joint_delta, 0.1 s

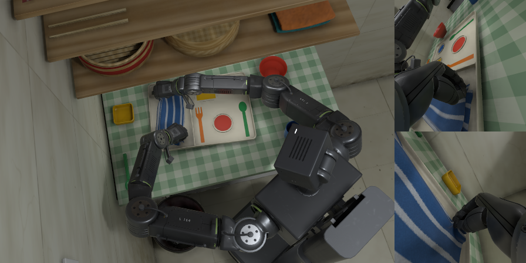R joints 69 8 -71 55 56 -34 -11, 706 53 806, 40 6 -91, 55 78 29, 0, tips 12 34 105, 19 42 106, 4 42 106, -11 38 102, -23 40 92. L joints 98 43 -118 95 129 -39 -67, 516 113 796, 12 -3 -99, 5 100 -2, 0, tips 14 -37 101, 18 -46 103, 3 -49 104, -11 -48 102, -23 -49 92. Torso joints 601. Base. Camera 9 363 2277, 31 -20 -93, -67 -74 -6

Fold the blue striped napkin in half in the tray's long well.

R500500500501500500501500t503521491i498489495m500493497r500500501l500500500 L498503501499500498496500t500499500i500501500m500501500r501502500l500502500 B500500500
